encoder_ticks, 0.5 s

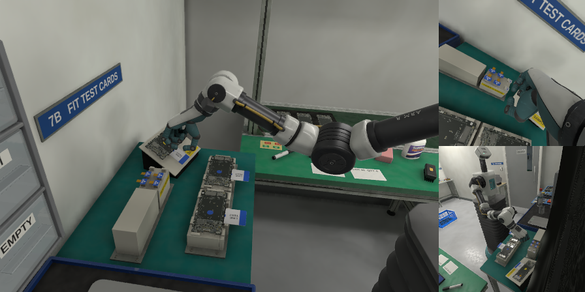R joints 41 23 73 28 -77 -1, 625 -381 149, 3 14 -99, 100 -4 2, 5, tips 18 32 105, 18 60 106, 6 43 74, -10 40 66, -22 39 59. Torso joints 418. Base. Camera 441 310 594, 9 -85 -51, -99 -13 4
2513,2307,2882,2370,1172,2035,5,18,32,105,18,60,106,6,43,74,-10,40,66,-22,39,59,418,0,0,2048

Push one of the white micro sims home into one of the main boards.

2520,2303,2869,2365,1175,2031,8,18,30,106,17,63,108,6,43,75,-10,40,67,-21,39,60,418,32,4,2041
